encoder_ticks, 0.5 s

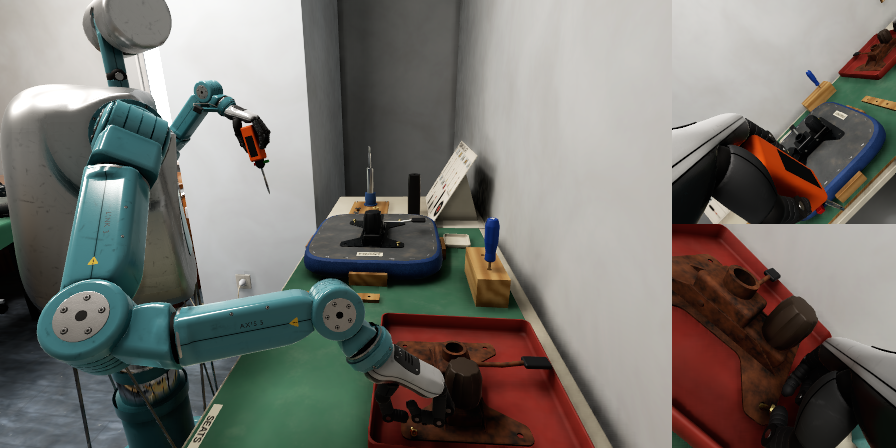R joints -22 43 34 100 35 -58 26, 335 -608 37, 0 0 -100, 79 -62 0, 6, tips 17 31 106, 18 62 108, 6 43 74. L joints 40 61 -1 131 88 -82 4, 415 252 347, 15 -15 -98, -69 69 -21, 36, tips 16 -22 124, 21 -72 126, 4 -73 125. Torso joints 300. Base. Camera 44 -945 492, 45 83 -32, 87 -49 -5
1795,2534,2430,3188,2442,1391,2347,6,17,31,106,18,62,108,6,43,74,2499,2744,2040,3534,3052,1110,2093,36,16,-22,124,21,-72,126,4,-73,125,300,0,0,2048

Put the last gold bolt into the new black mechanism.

1810,2522,2405,3163,2425,1416,2345,6,17,31,106,18,62,107,6,43,74,2501,2745,2039,3534,3053,1109,2094,21,19,-52,114,20,-49,119,4,-66,123,300,0,0,2048
